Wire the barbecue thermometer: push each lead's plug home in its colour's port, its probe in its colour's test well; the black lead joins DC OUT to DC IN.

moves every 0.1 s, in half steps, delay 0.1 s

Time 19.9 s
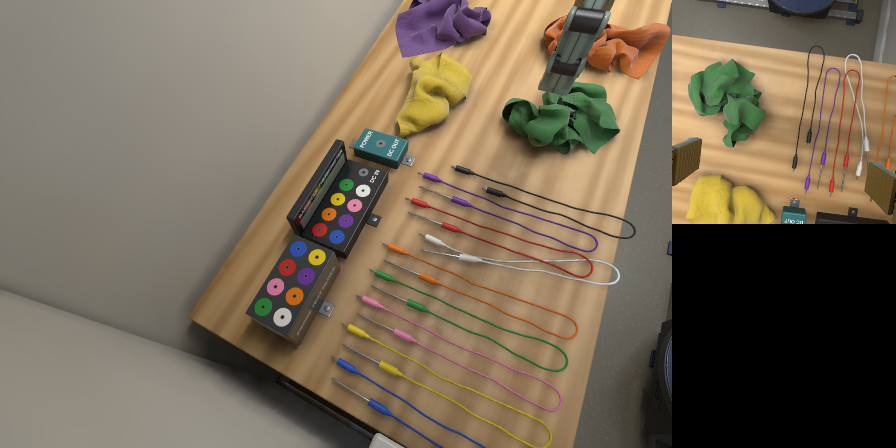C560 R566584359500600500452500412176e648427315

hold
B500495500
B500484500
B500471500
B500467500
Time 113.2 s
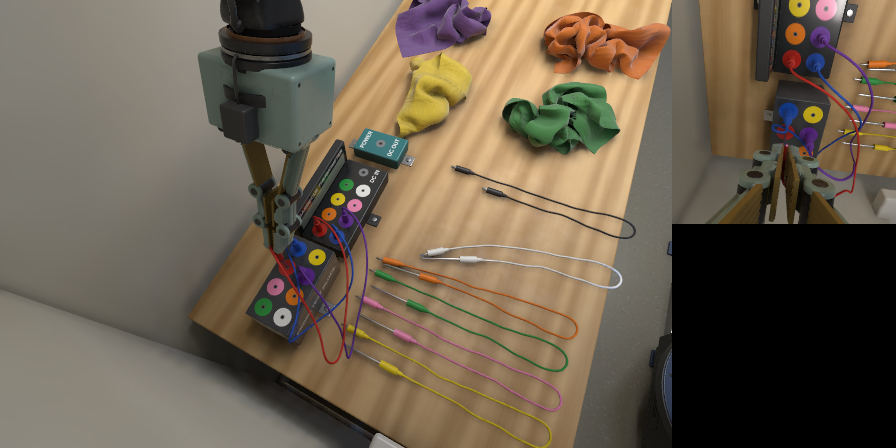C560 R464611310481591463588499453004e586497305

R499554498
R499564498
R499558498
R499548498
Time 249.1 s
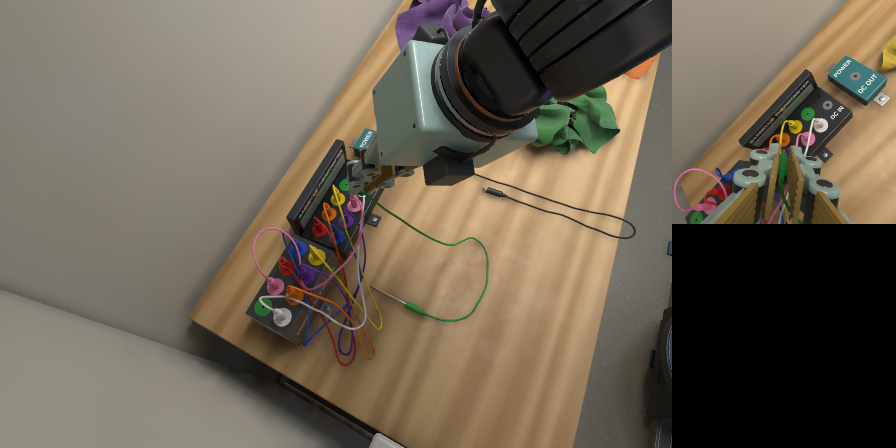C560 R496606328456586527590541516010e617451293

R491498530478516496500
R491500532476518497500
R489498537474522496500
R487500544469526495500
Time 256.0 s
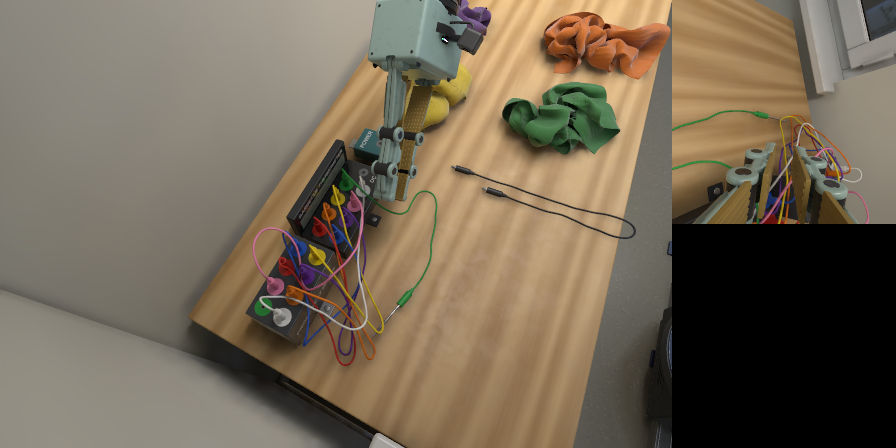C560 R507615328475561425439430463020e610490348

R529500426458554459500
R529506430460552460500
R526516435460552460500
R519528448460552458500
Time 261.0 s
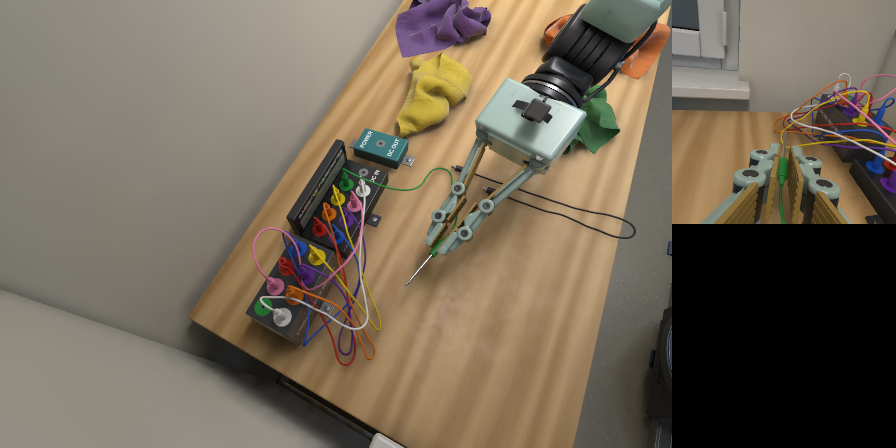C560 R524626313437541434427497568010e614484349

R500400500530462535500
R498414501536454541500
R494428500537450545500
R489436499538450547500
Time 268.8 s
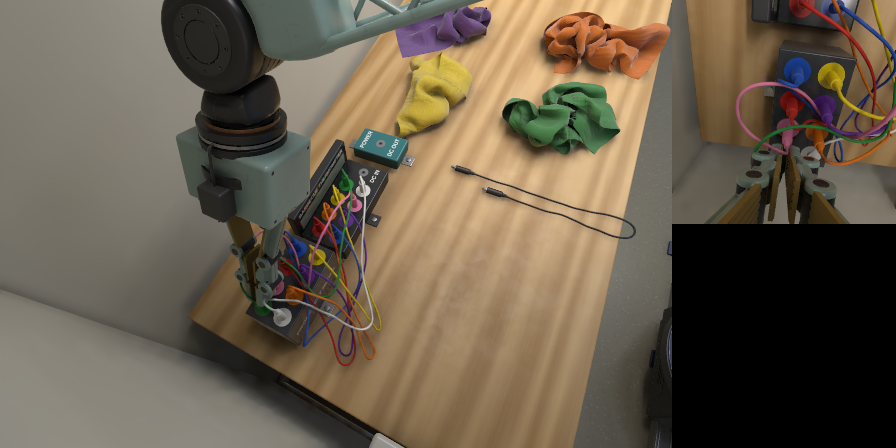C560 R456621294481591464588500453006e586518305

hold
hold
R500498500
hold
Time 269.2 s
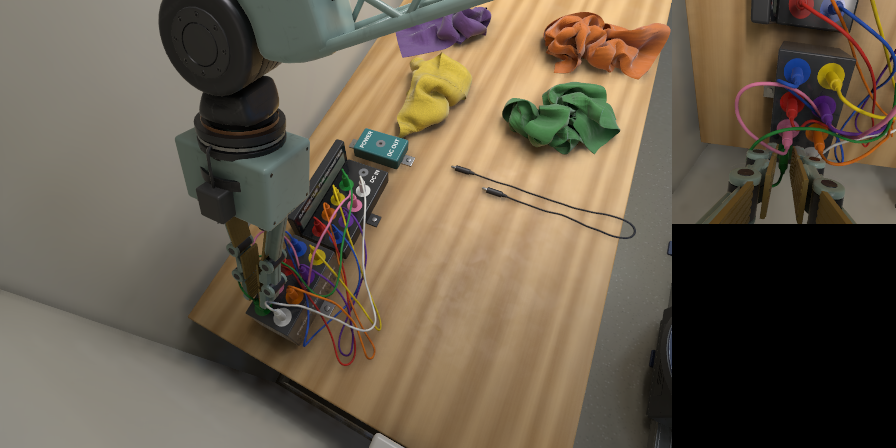C560 R456621295481592465588500453017e585519305

hold
hold
R503490503
R507474508
R512440519
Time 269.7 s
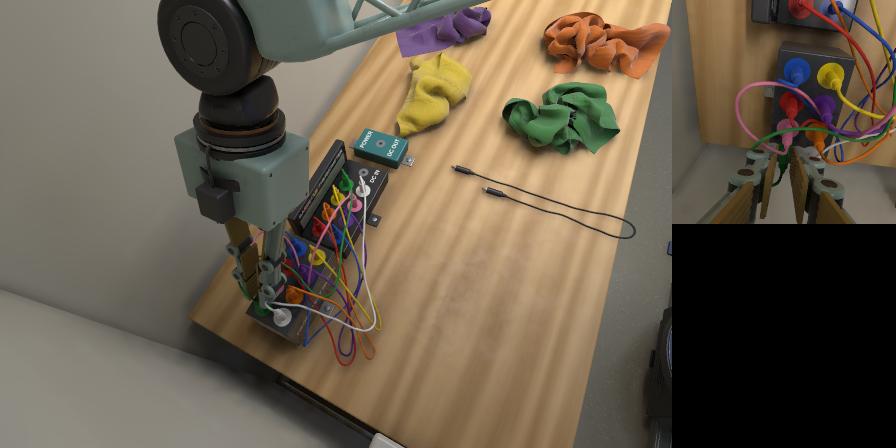C560 R456621295481592465588500453017e586518305

R518418526
R538428509
R556458485
R556482472
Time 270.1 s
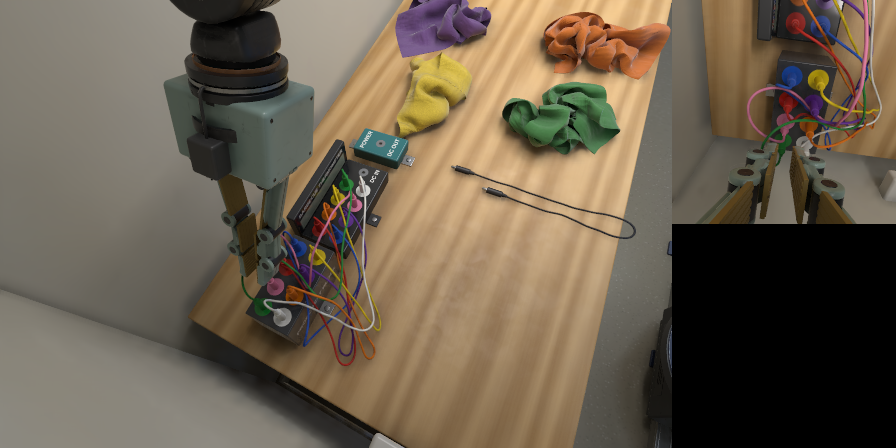C560 R460607298480591464588501452017e590503307

R542490481501498497500
R524498488
R509502495
hold
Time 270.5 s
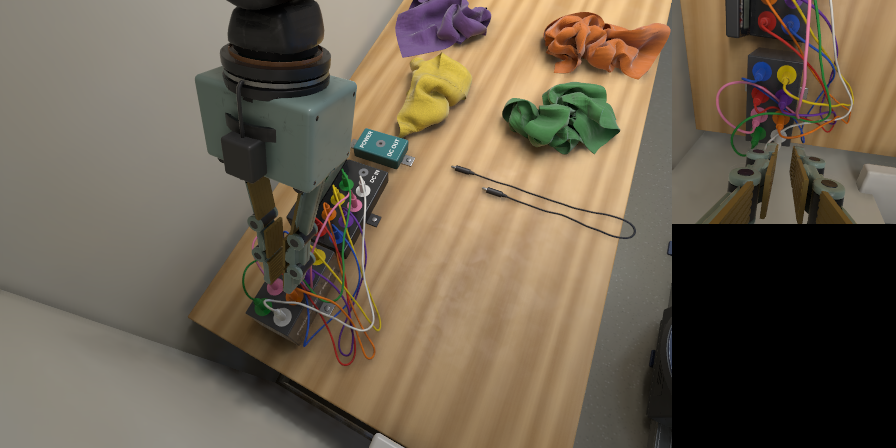C560 R469605294480591465588501453017e596488304

hold
hold
hold
hold
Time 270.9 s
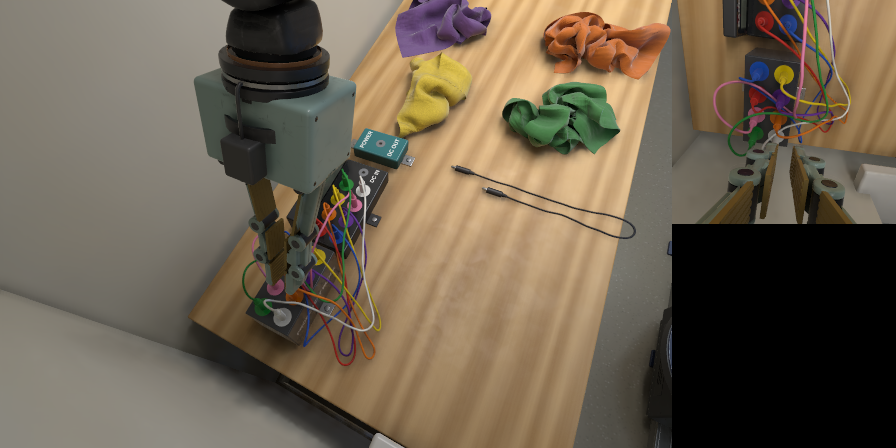C560 R470605294481592465588500453017e596488304

R497502499
hold
hold
hold
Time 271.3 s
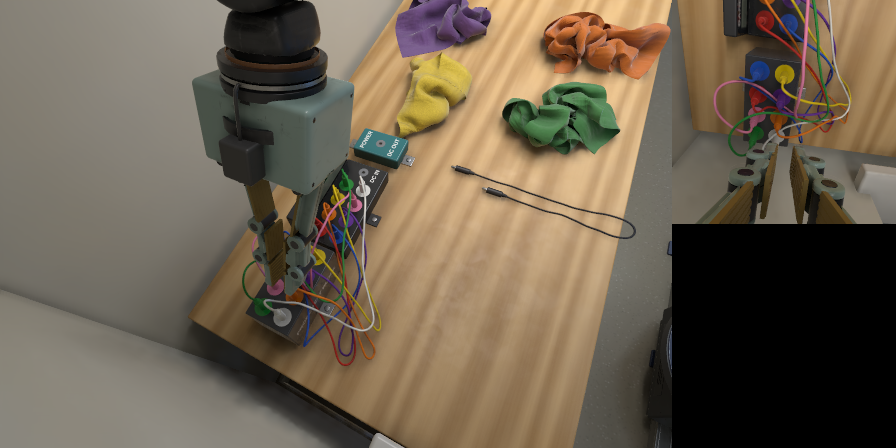C560 R469605294481592465588500453017e595489304

hold
hold
B500494500
B500483500
B500471500
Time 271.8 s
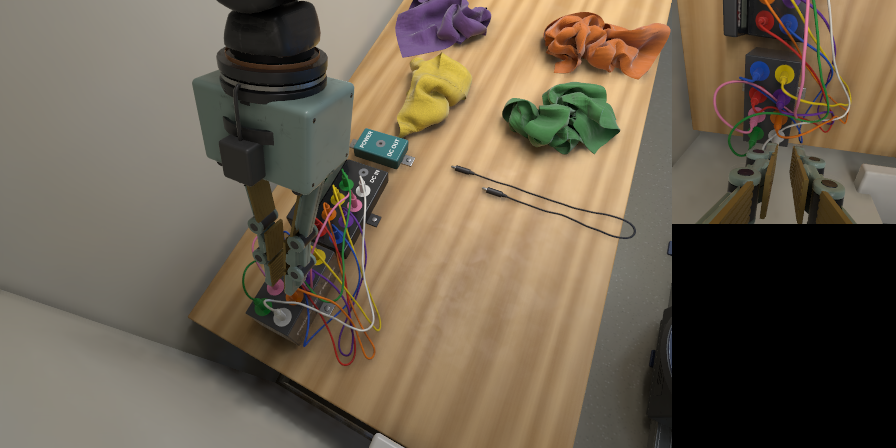C560 R470605294481592465588500453017e596489305

B500459500
B500450500
B501443500
R501498502 B501439499
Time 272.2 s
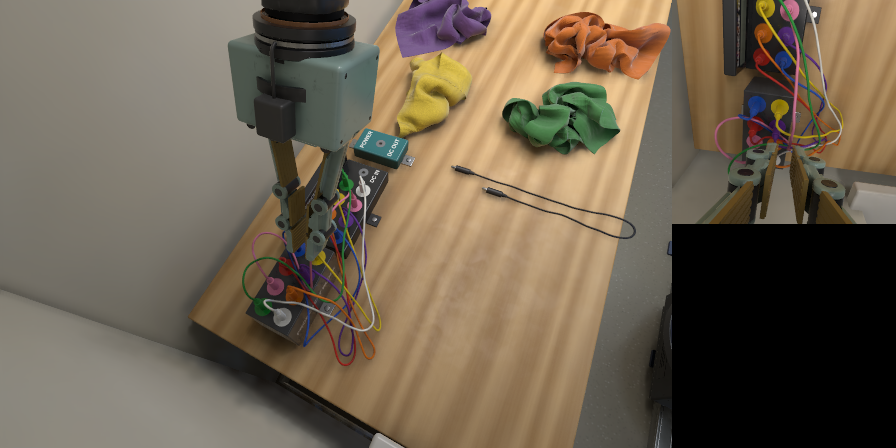C560 R477605308482592465588500453017e603489318

B500438500
B500439500
B501443500
B500449500
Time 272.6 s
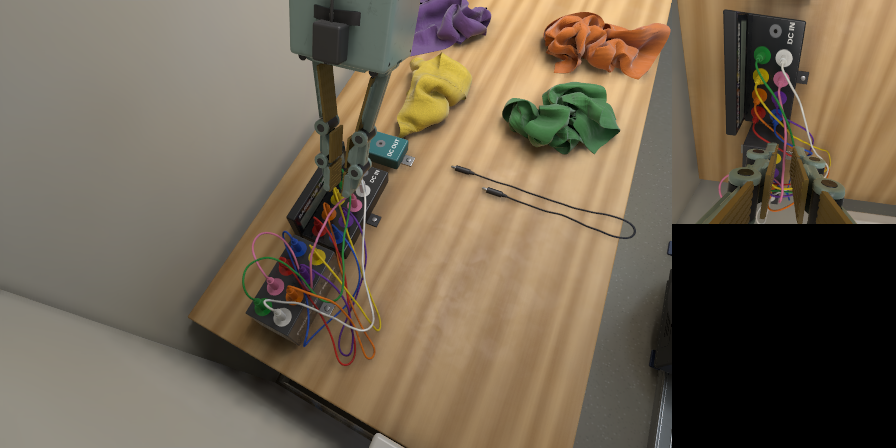C560 R489604332481592464588500453017e615489342

B500457500
B501468500
B500480500
B500492500
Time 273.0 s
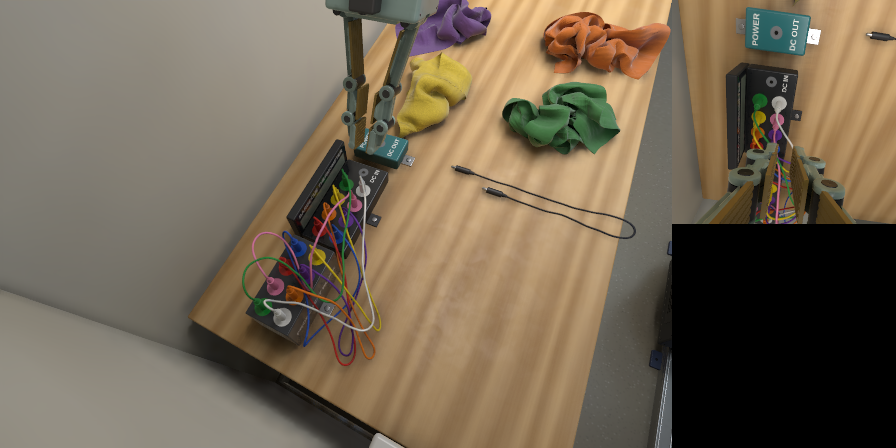C560 R498605349481591464588500453017e624489359

hold
hold
hold
hold
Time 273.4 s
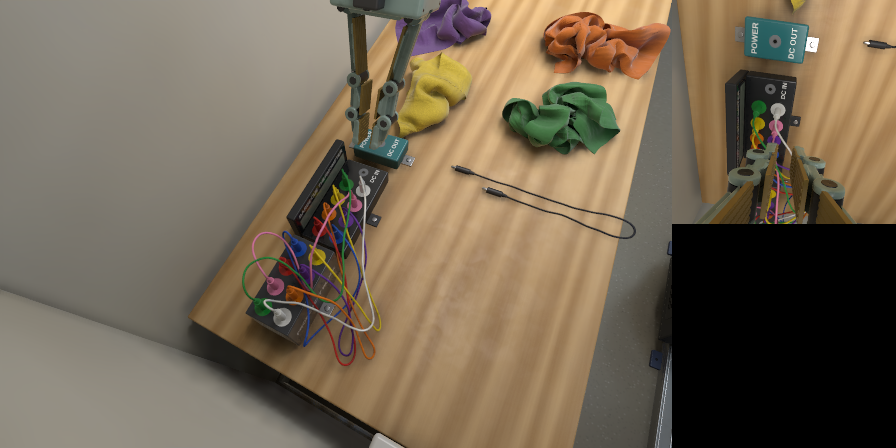C560 R499605350481592464588500453017e625489360

hold
hold
R500500500504496501503
R504498499511490503500
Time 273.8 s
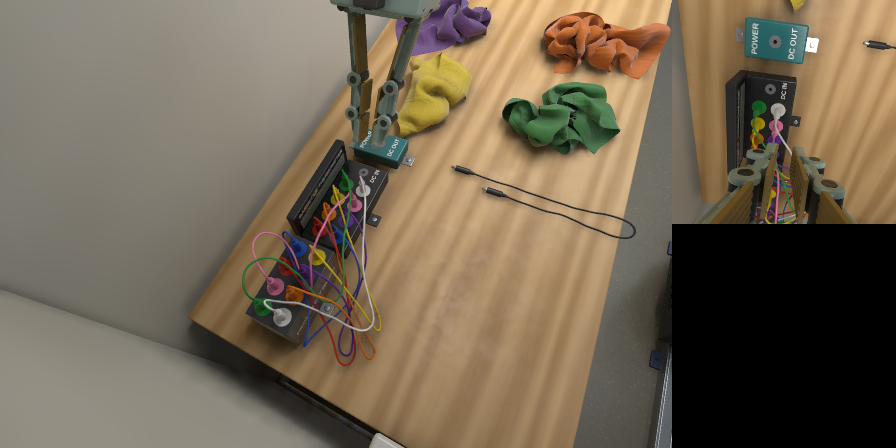C560 R499605350481592465588500453017e625489360

R518494497528478508500
R537492497544466513500
R558488492553458517500
R575490493557458516500
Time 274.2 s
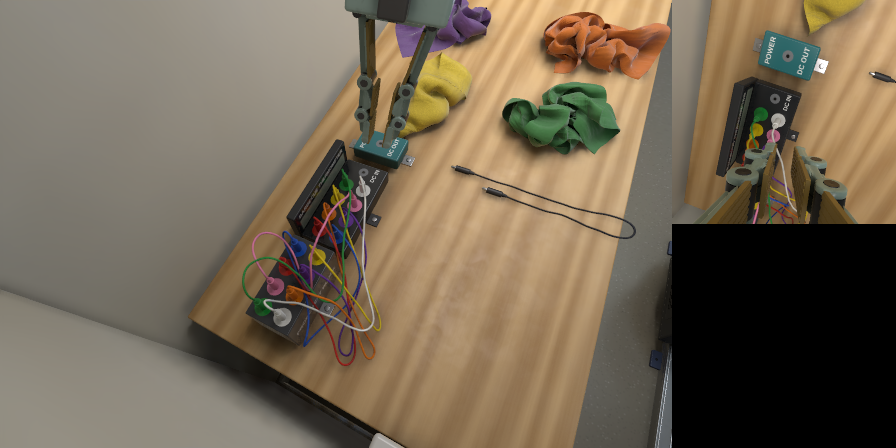C560 R504604349479596481595515473020e628480354

R582490493554462512500
R579490490549466510500
R571492492544470507500
R562494491540472506500
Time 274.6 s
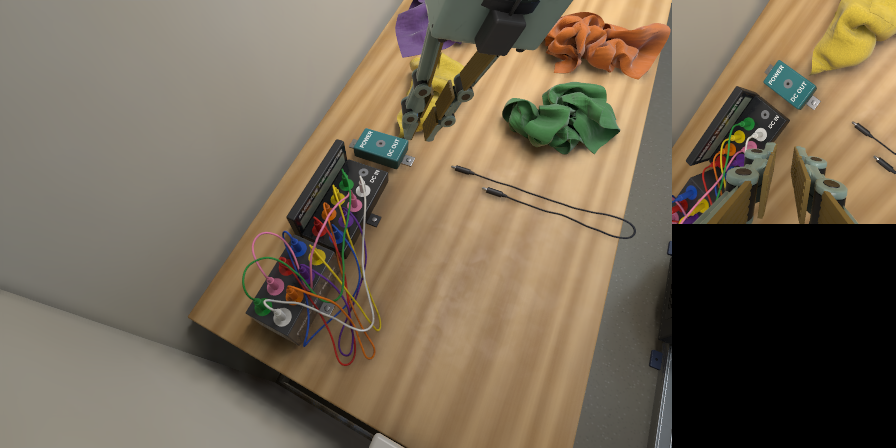C560 R520603348469595508595530507020e642457340

R554494492533476506500
R548498493528480504500
R544498495526482502500
R539498496524484503500
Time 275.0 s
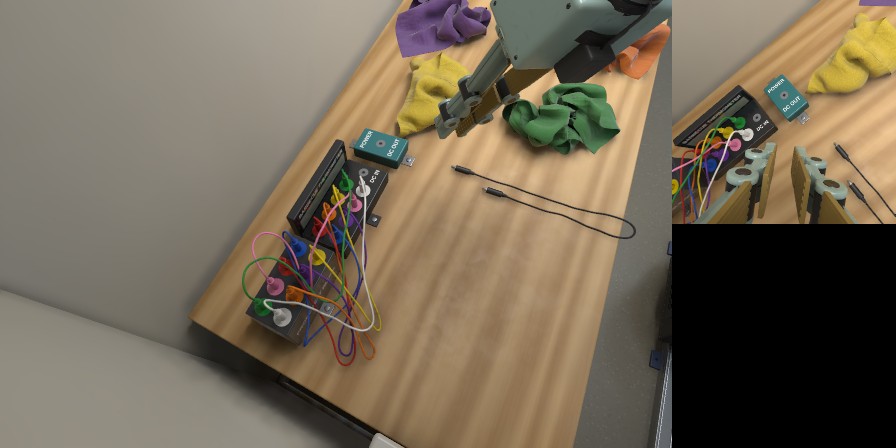C560 R532602347461589523590532530020e650446331

R536500495522486504500
R538500494522486504500
R538500494520486504500
R536500495520484504500
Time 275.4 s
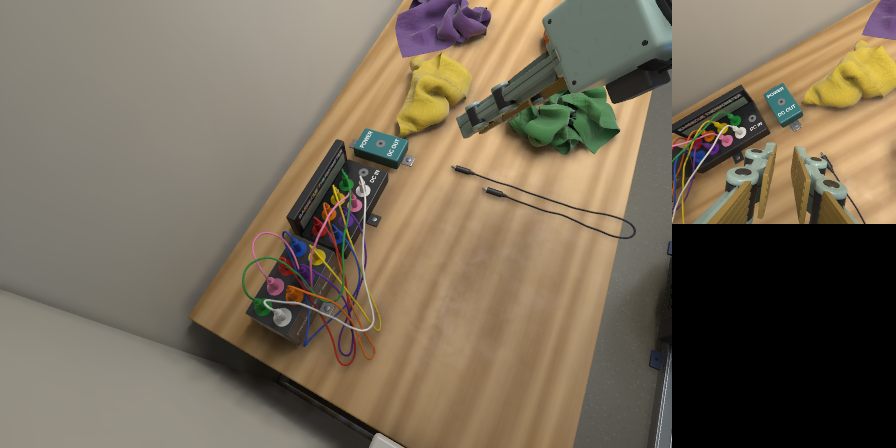C560 R540601346454583531584529545020e655442326

R537500497522484504500
R541500496522484504500
R544500495525482505500
R547506496527480506500
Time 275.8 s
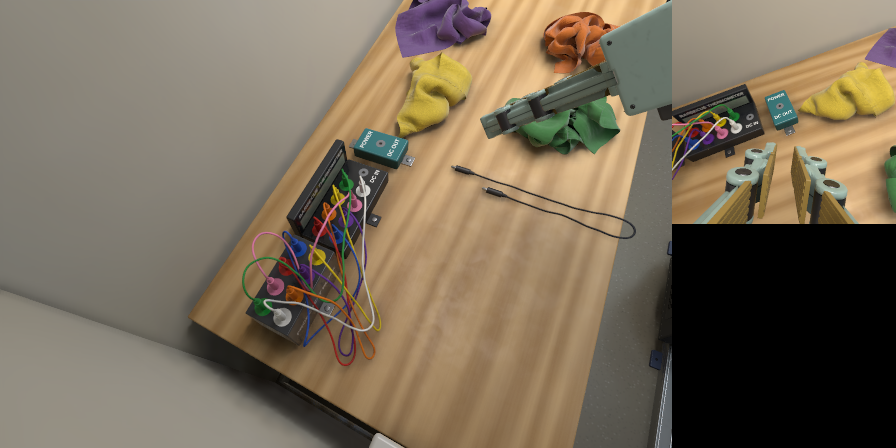C560 R548601345447576537576525560020e658439321

R547514496530478508500
R544532495535474510500
R542554493542470512500
R531578490541470510500
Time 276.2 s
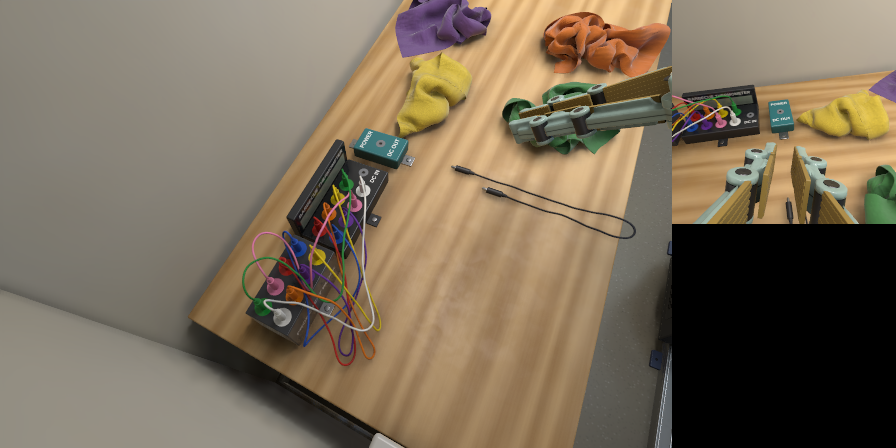C560 R558605344434563542562514577020e657441316

R516596491532478509500
R508606498521486506500
R503614501511494503500
R503606501
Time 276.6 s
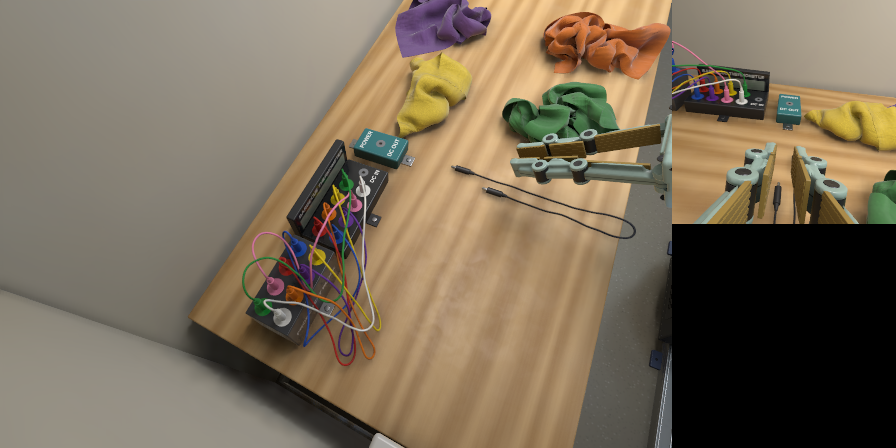C560 R561626342425551542549500587020e640462310

R502578499
R501542502
R501514502
R500506500
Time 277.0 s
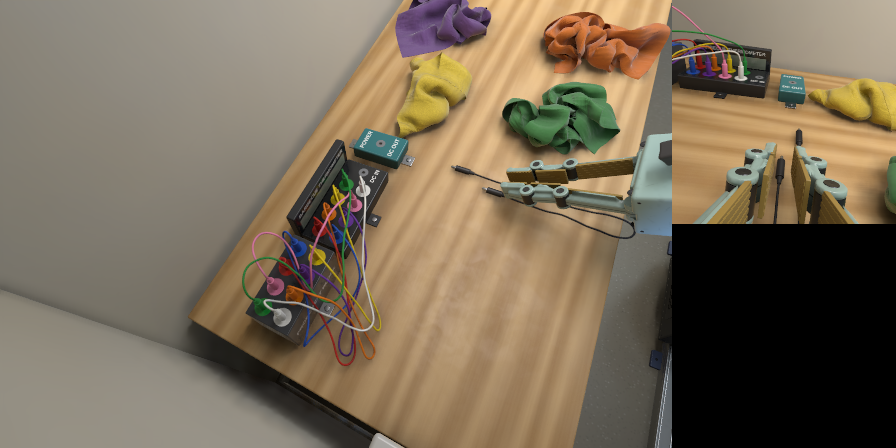C560 R562640342424549543549500587020e630479307

hold
hold
R493506504500498500500
R485512507
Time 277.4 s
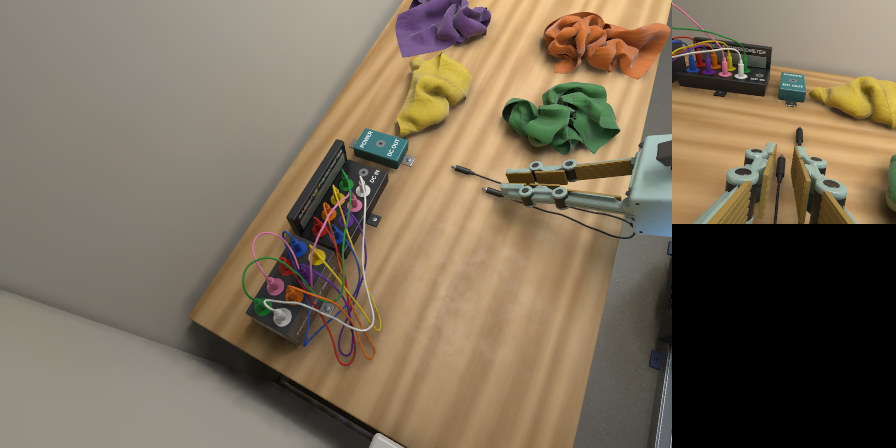C560 R561640342425550543549500587020e630480307

R483520507
R487520506
R491520505
R497518503
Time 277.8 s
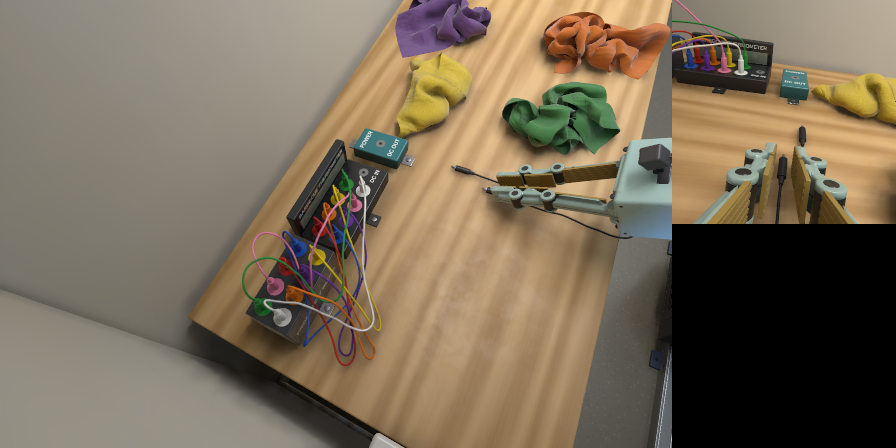C560 R558644344424550542549500587020e627483309

R500510500
hold
hold
R500500500497500499480
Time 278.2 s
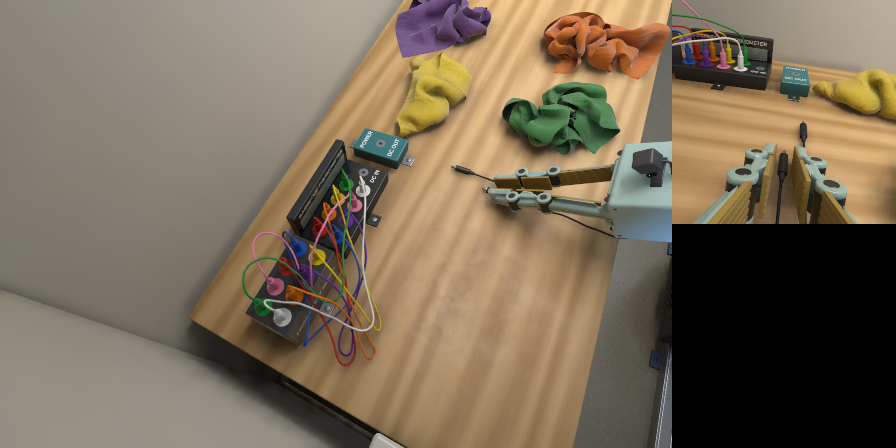C560 R558646344424550542549500587020e626486309

hold
R500500500500500500500
R500500500
hold
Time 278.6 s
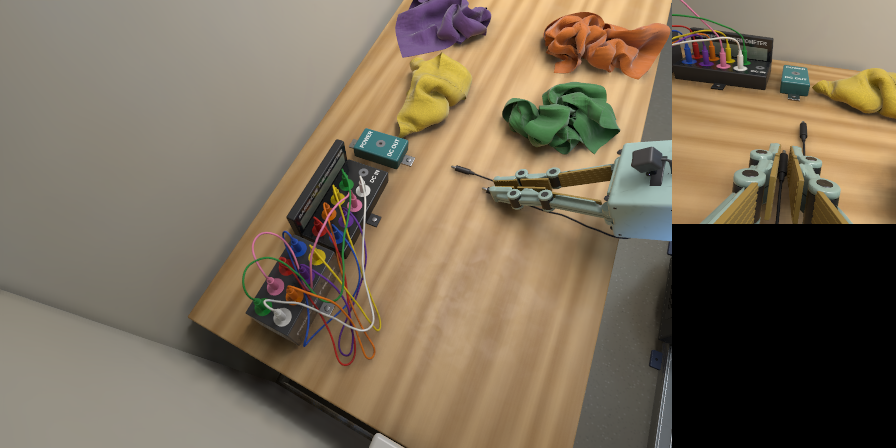C560 R558646344424550542549500587010e626485309

hold
R500488500
R500470500
R500434500
R500402500497502499500
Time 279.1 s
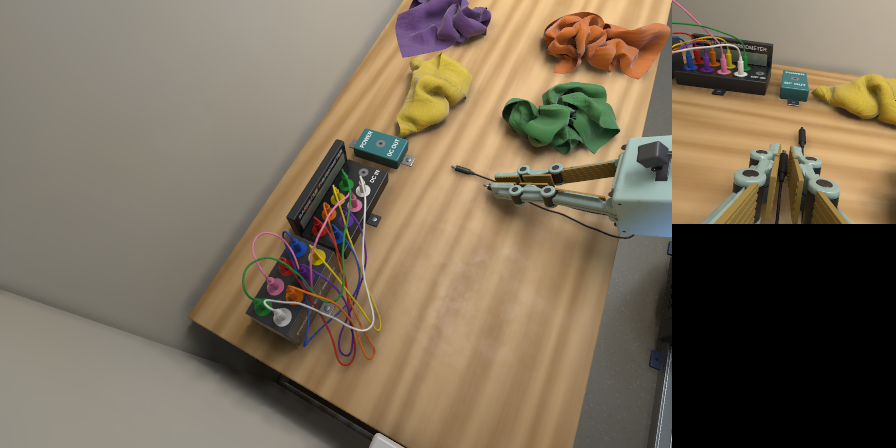C560 R558642344424550542548500587010e628483310

R500388500489510497500
R498392501479518498500
R491400505468530497500
R484404509455540497500
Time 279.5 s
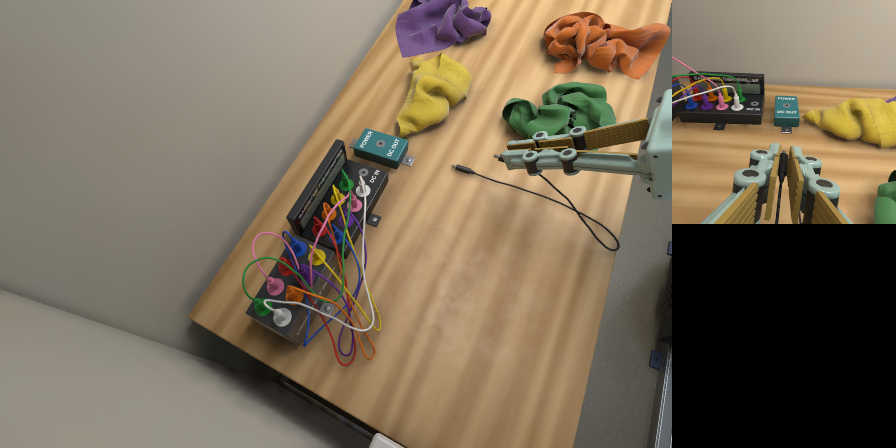C560 R558619344428555543556509582010e641460312

R474412512449542497500
R464428518453538498500
R457442524458534499500
R456458528464530499500
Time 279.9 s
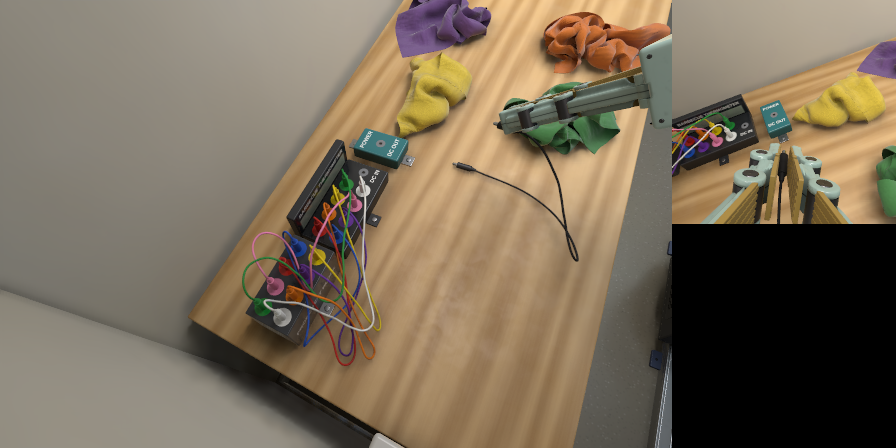C560 R552602347442570541577531555010e657440319

R460466527469526501500
R462474525471522503500
R465478523475522501500
R467480523477520501500
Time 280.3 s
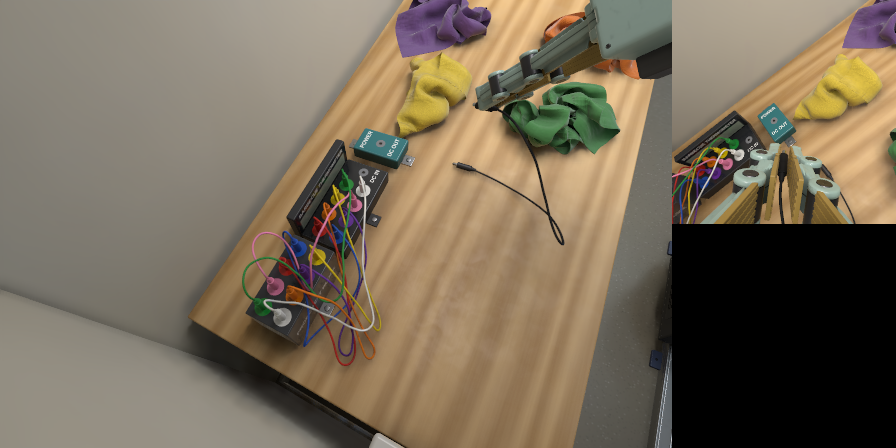C560 R543595353450579534586541531010e660436327

R469484522477518501500
R469488522477518501500
R469490522477518501500
R469494522477520501500
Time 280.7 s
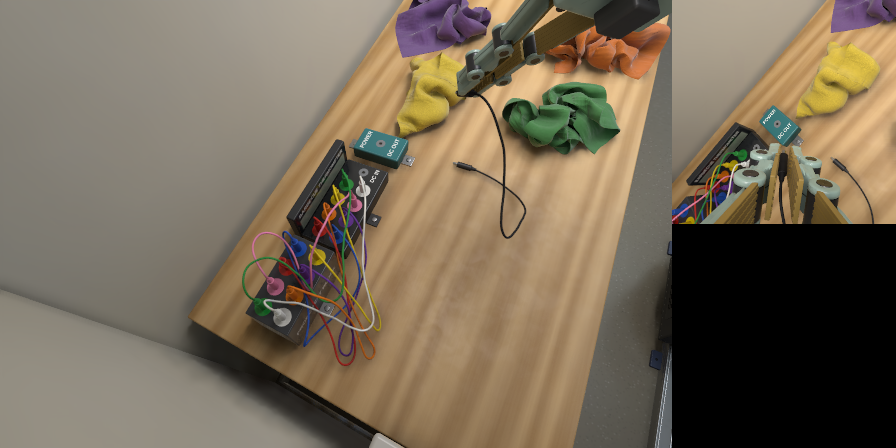C560 R536592357455585528589544511010e659437333

R467494523475520501500
R465496523473522502500
R462498526471522501500
R461500529469524501500
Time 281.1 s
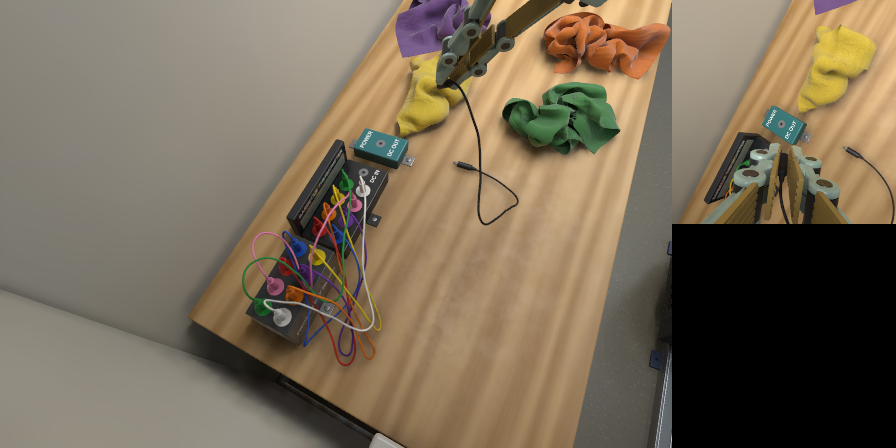C560 R529591362459589519589544488010e656440340

R456500533465528503500
R451502536461532502500
R444500543456536501500
R437502547448542502500
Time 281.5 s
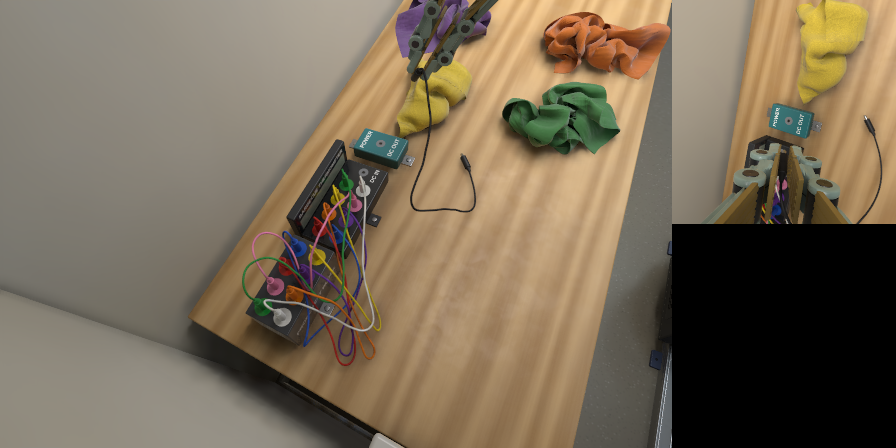C560 R520591369463593505583536458010e650447350

R443508545442546503500
R452514540440548504500
R469544529447542506500
R484582516459534504500
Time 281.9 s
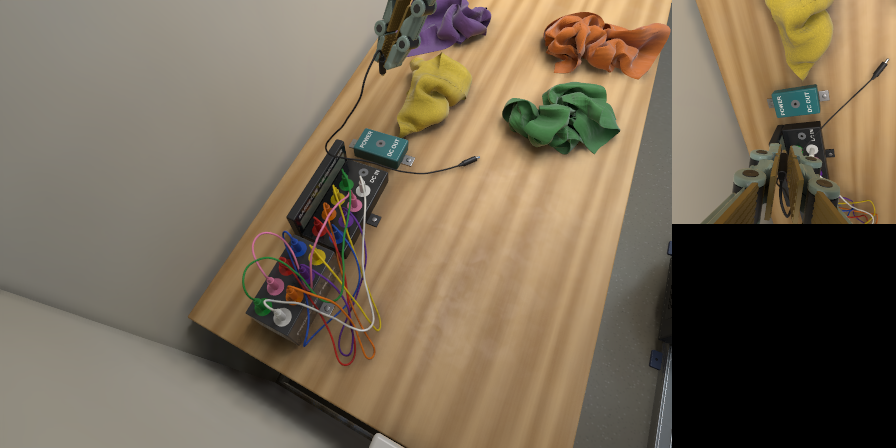C560 R508592378461590482563512423010e643460365

R495616506476520503500
R503628501
R504630501
R504622499500502500500
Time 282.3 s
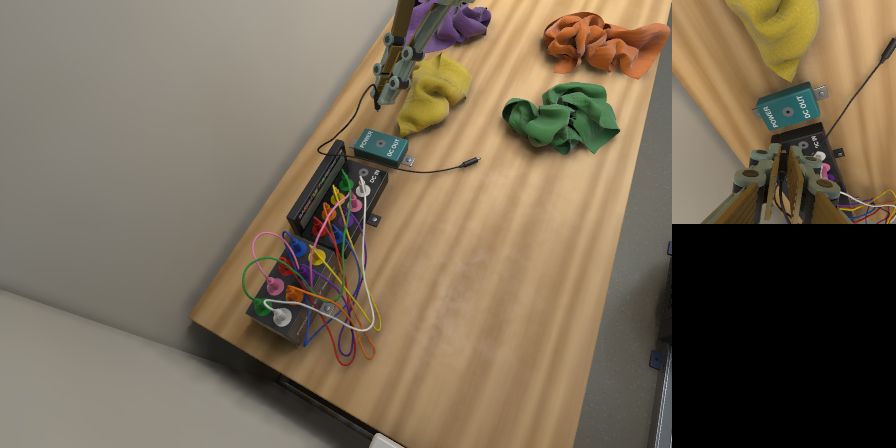C560 R507616379458586472554500416010e636473374

R504592499
R504556499
R504522501
hold
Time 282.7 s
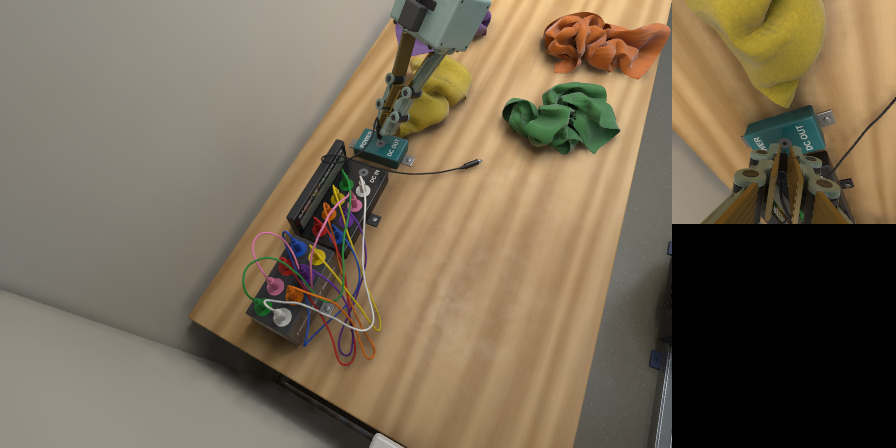C560 R507632379457586472553499415010e631484376

hold
hold
hold
hold
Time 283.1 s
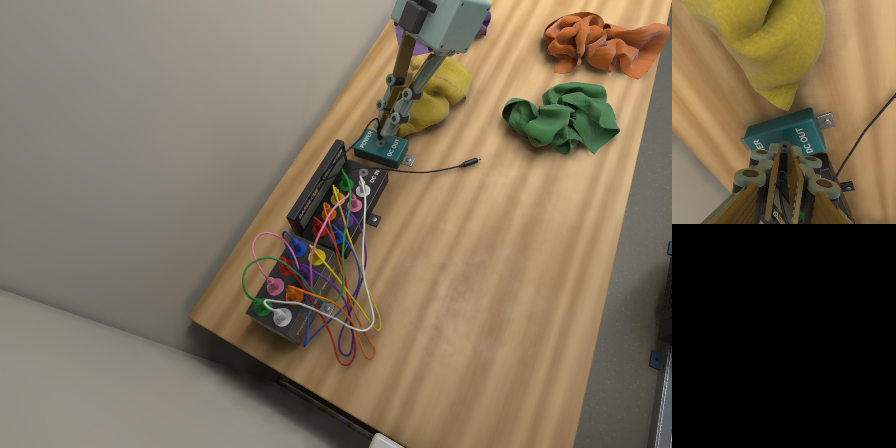C560 R507633379457586473553500415010e631485376

hold
hold
R502506499501500502500
R502510499
R499514498
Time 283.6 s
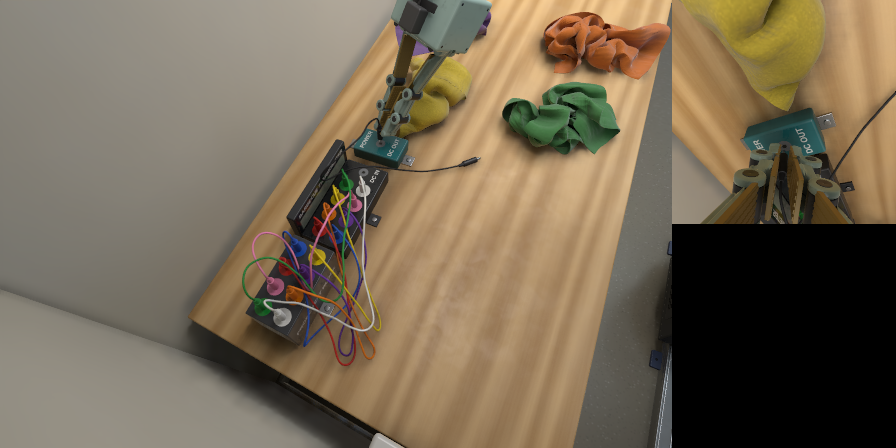C560 R508633379457586473553500415010e631485376

R498514501
R498518501
R500522500
R500526500
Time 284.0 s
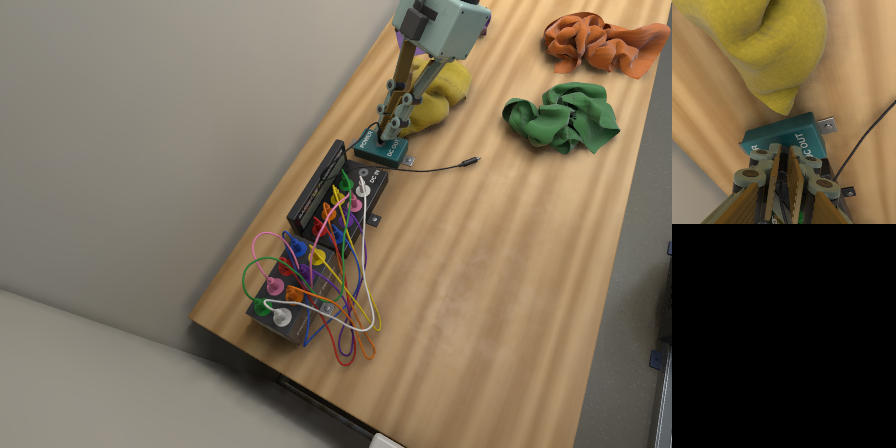C560 R507636379457586473553500415010e630487376

R502526499
R500522500
R501524497
hold
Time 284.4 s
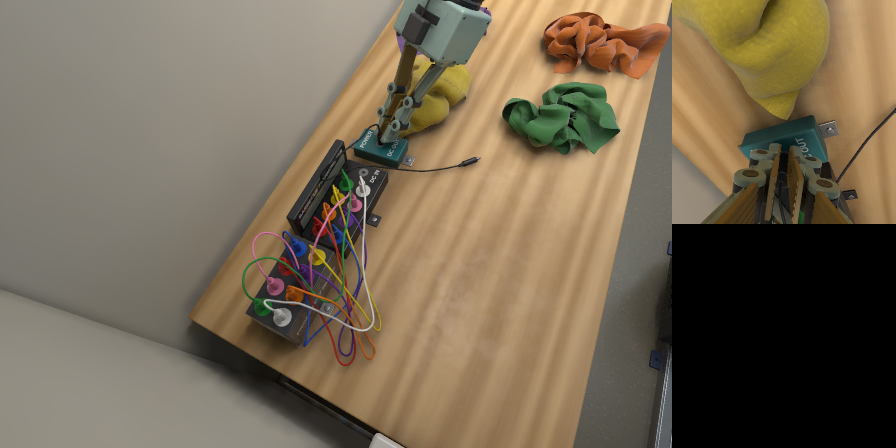C560 R507637379455585472553501415010e630488377

R501524497
hold
hold
R501512497
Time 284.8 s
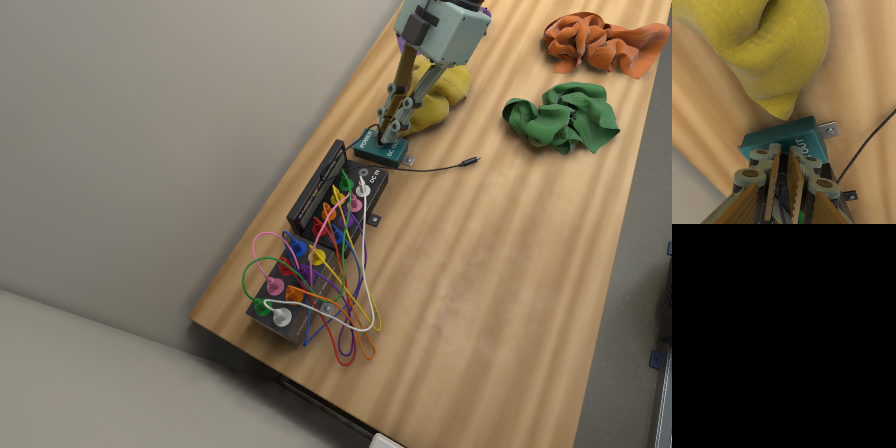C560 R507638379455585473553501415010e630488377

R502504499501500497510
R502502499501500497506
R500500500501500497500
R499502498
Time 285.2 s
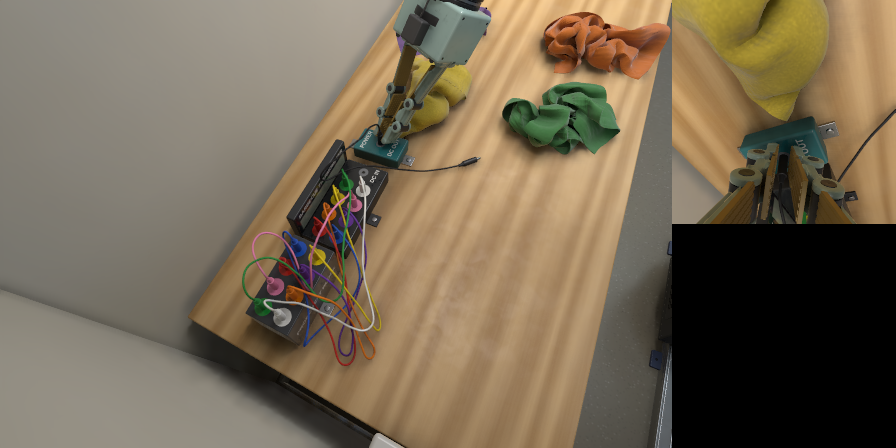C560 R508638380456585473553500415019e630487377

hold
hold
R505490503
R511476507
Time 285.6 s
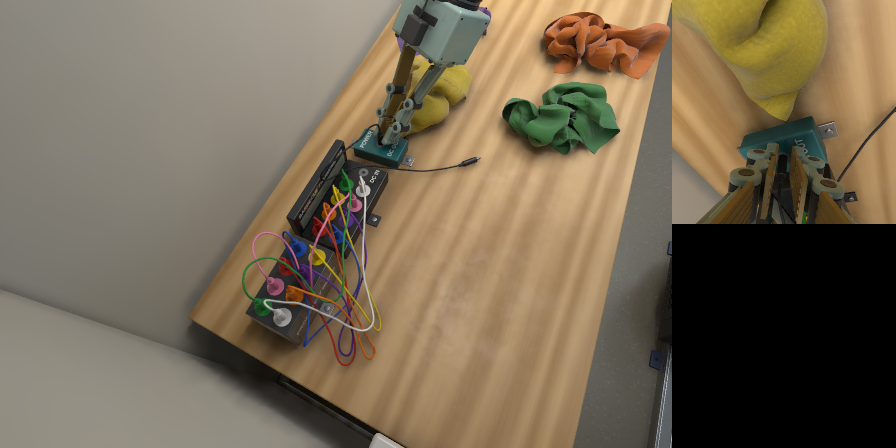C560 R508638379457586473553500415016e630488376

R521444514
R529422518501500497500
R528424514505502488500
R519444507509504481504
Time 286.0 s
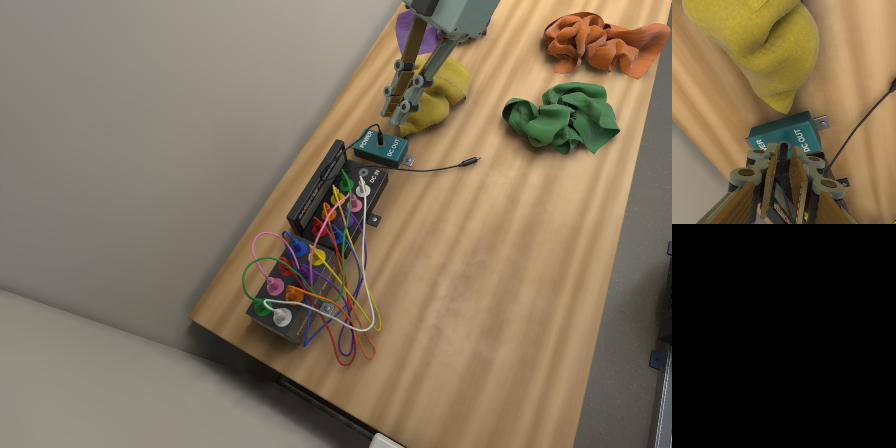C560 R512625383457586474552501415016e634478377

R515470493511506474500
R524480482513508469500
R541488464518510463500
R563492447520512458500
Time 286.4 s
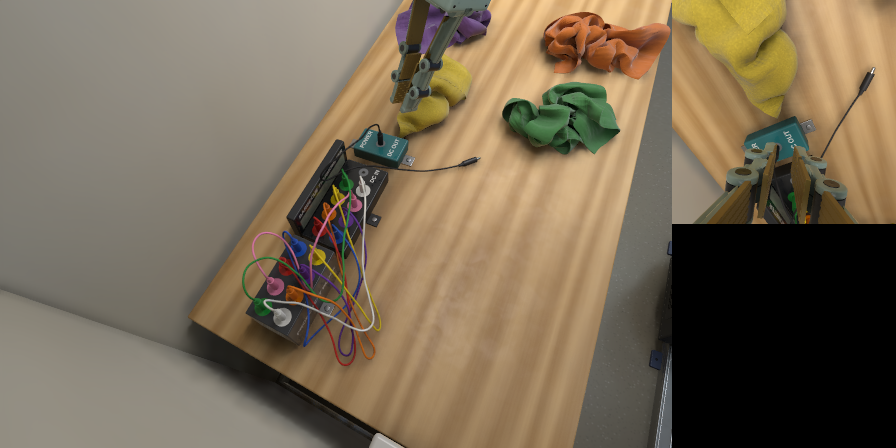C560 R517619380472595483548498412020e636473371

R580490433524514455500
R585498431526516450500
R569528441526514448500
R551562457524514449500
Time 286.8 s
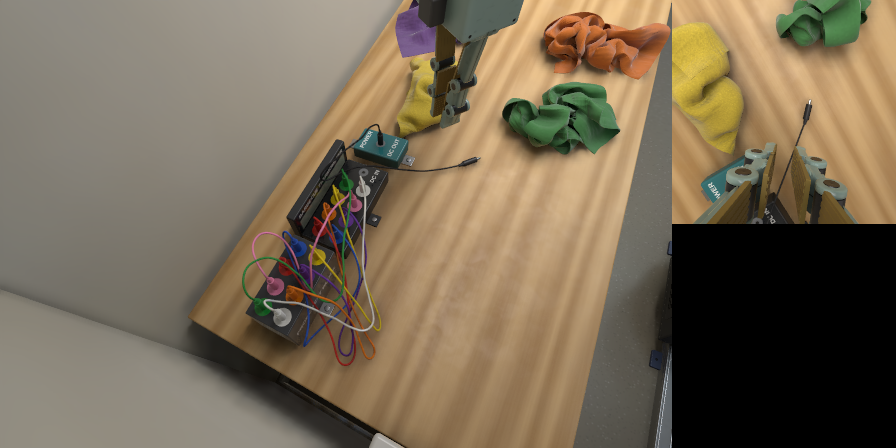C560 R533617367501600499538499408020e633471356

R535590477517510459500
R529600493509506476500
R520582504
R514554504501500497500
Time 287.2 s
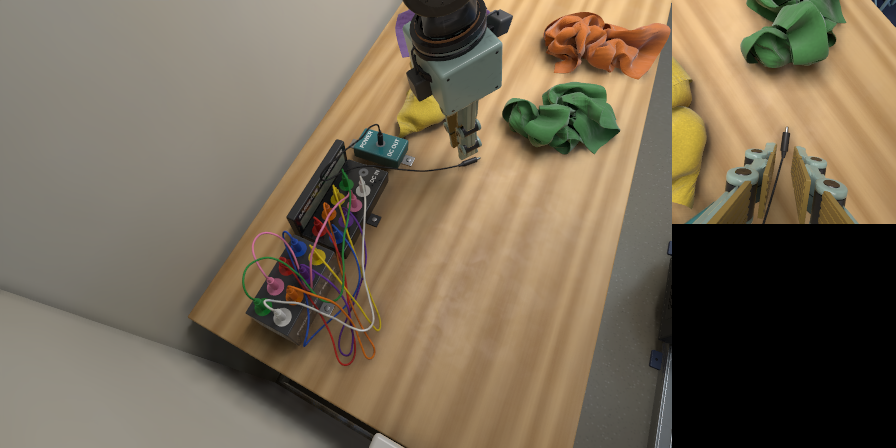C560 R541636363524597508532500405020e622492347

R506520500
R502506499
hold
hold
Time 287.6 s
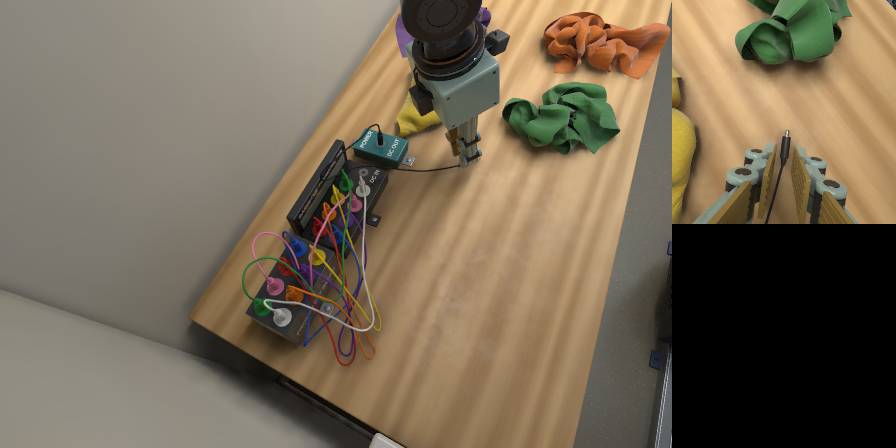C560 R542640364525597509532500405020e620496347

R507506502
R516514503
R518520505
R514520504
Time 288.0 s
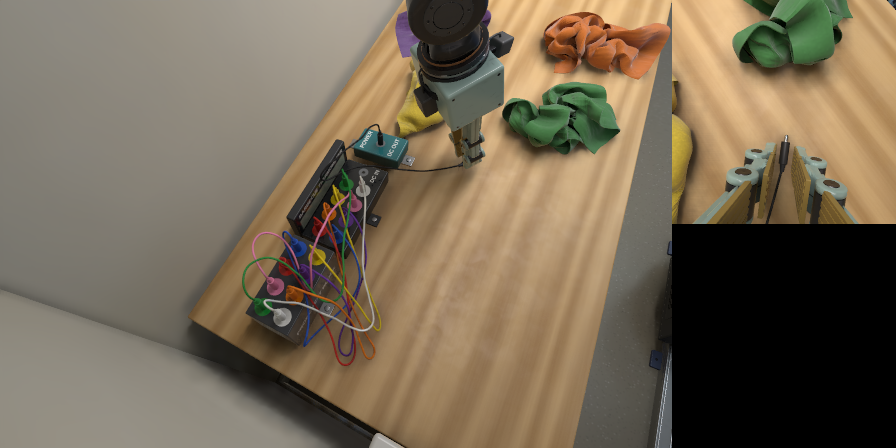C560 R544642364525597509532500405020e621495348

R509520501
R503516501
R500510500
hold
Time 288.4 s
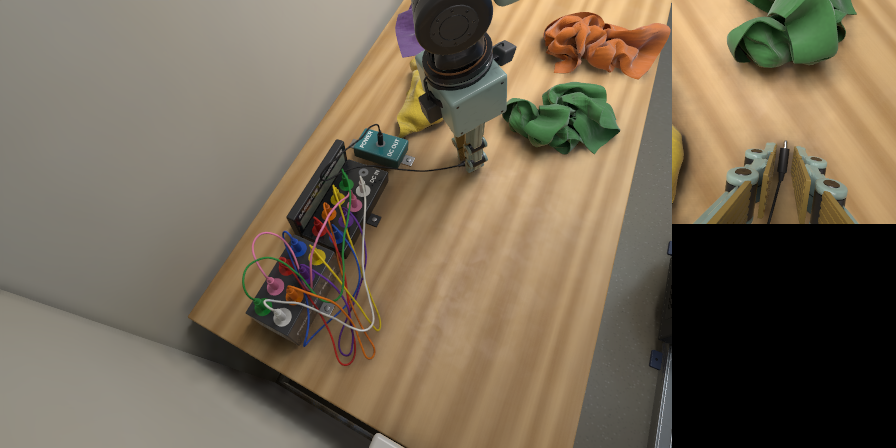C560 R545646365525597509532500405020e621496348

hold
R500502500500500500490
R500502500500500500490
R500502500500500500490
R500502500500500500487
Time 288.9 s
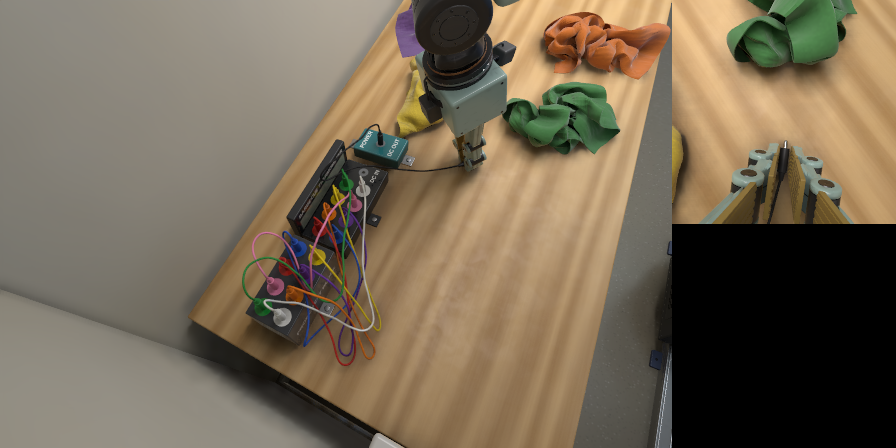C560 R545646365524597508532500405011e621496348

hold
hold
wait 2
R500492500
R499484503500496500500
